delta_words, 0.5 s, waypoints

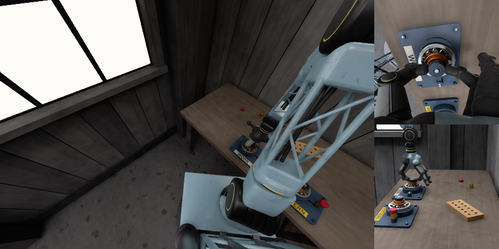R 428 755 380, 0 100 0, 87 0 49, 32, tips 0 -29 157, 30 102 173, 0 27 159, -30 105 171. Base. Camera 1689, 0 81 58, 100 0 0

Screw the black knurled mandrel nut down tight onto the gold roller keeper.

R near 1 cw 50 close 16t500516493i500495502m500474487r500493504
